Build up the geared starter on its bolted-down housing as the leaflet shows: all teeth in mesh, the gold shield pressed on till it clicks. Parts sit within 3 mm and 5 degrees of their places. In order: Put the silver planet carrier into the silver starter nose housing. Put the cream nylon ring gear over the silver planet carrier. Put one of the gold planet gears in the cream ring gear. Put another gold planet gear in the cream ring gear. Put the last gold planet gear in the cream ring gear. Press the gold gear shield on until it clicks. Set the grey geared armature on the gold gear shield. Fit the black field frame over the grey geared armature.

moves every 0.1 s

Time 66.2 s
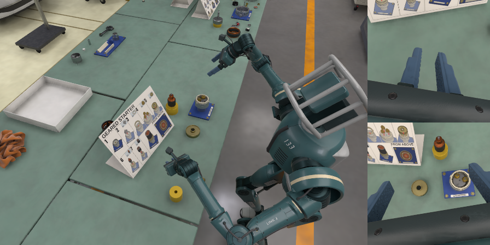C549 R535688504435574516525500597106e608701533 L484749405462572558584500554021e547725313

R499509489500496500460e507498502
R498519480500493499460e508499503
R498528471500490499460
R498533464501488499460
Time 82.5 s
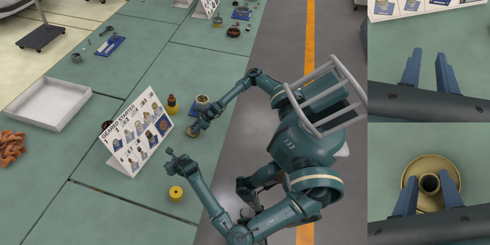C549 R513786482441581495491500600031e604722529 L484749405462572558584500554021e547725313

R500492500
R499484500
R500480499
R500482500
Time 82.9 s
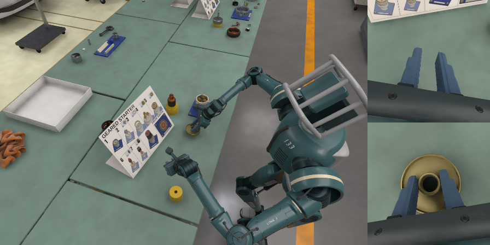C549 R513781482441581495491500600031e604720529 L484749405462572558584500554021e547725313

R500488500
R500494500
hold
R500499500
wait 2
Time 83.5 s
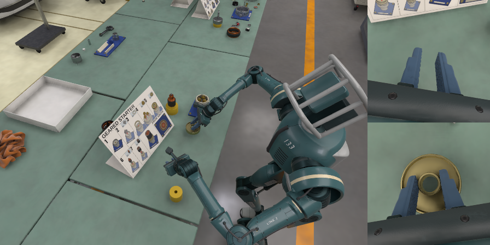C549 R513778482441581495491500600031e605719530 L484749405462572558584500554021e547725313

Re501505499
Re503511498
Re505516497
Re506518496
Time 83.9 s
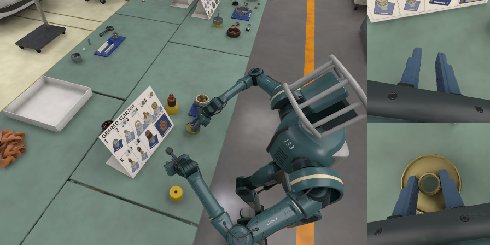C549 R513778482441581495491500600031e606723529 L484749405462572558584500554021e547725313

Re506519495
Re505521493
Re505522492
Re505523491
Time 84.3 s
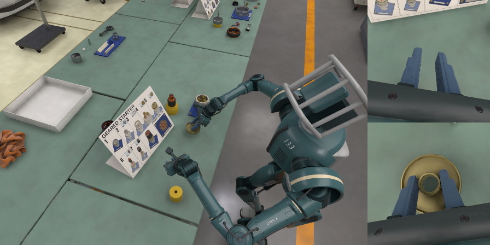C549 R513778482441581495491500600031e608732526 L484749405462572558584500554021e547725313

Re505524489
R500499500501500500500e505526487
Re505528484
Re505529481
